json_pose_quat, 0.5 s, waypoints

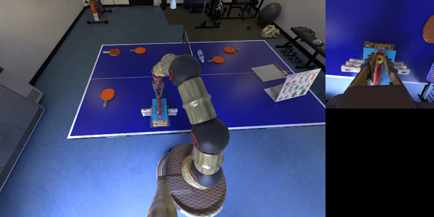R 644 194 229, -1 -1 -100, 16 -99 1, 25. Base. Head -3 60. Camera 46 191 1038, 49 -3 -87, -5 -100 0
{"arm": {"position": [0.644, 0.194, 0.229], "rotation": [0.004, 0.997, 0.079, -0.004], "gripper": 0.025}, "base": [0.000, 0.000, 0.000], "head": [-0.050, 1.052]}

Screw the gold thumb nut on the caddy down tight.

{"arm": {"rotation": [0.005, 1.000, 0.016, -0.003], "gripper": 0.015}, "base": [0.001, 0.000, 0.000]}
